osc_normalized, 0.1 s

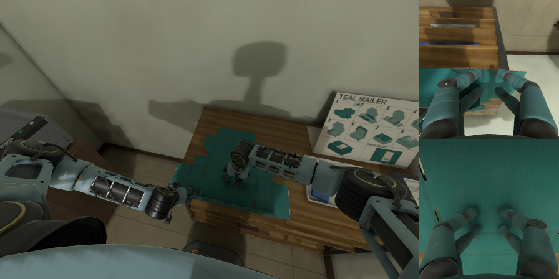R 433 -24 878, 0 0 -100, 0 100 0, 36, tips 19 -27 131, 19 26 131, -19 26 131, -19 -25 131. L 320 183 888, 46 0 -89, 0 100 -1, 20, tips 19 18 131, 19 -18 131, -19 -18 131, -19 18 131. Base. Camera 122 19 1547, 59 14 -79, 23 -97 0

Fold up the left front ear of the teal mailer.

[0.000, 0.000, 0.000, 0.000, 0.000, 0.000, 0.32, 0.000, 0.000, 0.000, 0.000, 0.000, 0.000, 0.000, 0.000, 0.000, 0.000, 0.000, 0.000, 0.068, -0.051, 0.019, -0.003, 0.112, 0.000, 0.64, 0.000, 0.000, 0.000, 0.000, 0.000, 0.000, 0.000, 0.000, 0.000, 0.000, 0.000, 0.000, 0.000, 0.000, 0.000]
